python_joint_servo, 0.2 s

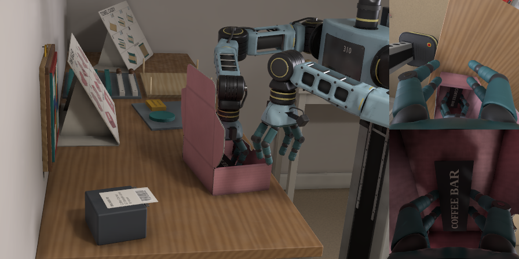R joints 86 10 -99 82 -92 80 73, 463 21 31, 0 -1 -100, -100 1 0, 49, tips 19 -32 131, 19 33 131, -19 34 131, -19 -32 131. L joints 75 60 -67 117 -93 102 66, 422 233 142, 0 0 -100, 98 18 0, 50, tips 19 33 131, 19 -33 131, -19 -33 131, -19 34 131. Torso joints 664. Base. Camera 1061 1380 661, -33 -88 -34, -94 33 6
right.servo_j([1.504, 0.169, -1.736, 1.424, -1.612, 1.393, 1.272])
right.gripper.move(0.049)
right.move_thumb(0.019, -0.032, 0.131)
right.move_index(0.019, 0.033, 0.131)
right.move_middle(-0.019, 0.034, 0.131)
right.move_ring(-0.019, -0.032, 0.131)
left.servo_j([1.308, 1.050, -1.173, 2.050, -1.616, 1.778, 1.145])
left.gripper.move(0.050)
left.move_thumb(0.019, 0.033, 0.131)
left.move_index(0.019, -0.033, 0.131)
left.move_middle(-0.019, -0.033, 0.131)
left.move_ring(-0.019, 0.034, 0.131)
torso.move(0.664)
base.move(0.000, 0.000, 0.000)

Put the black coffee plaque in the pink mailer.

right.servo_j([1.486, 0.167, -1.750, 1.419, -1.630, 1.371, 1.273])
right.gripper.move(0.034)
right.move_thumb(0.019, -0.026, 0.130)
right.move_index(0.019, 0.023, 0.129)
right.move_middle(-0.019, 0.023, 0.129)
right.move_ring(-0.019, -0.021, 0.129)
base.move(0.000, 0.000, 0.001)
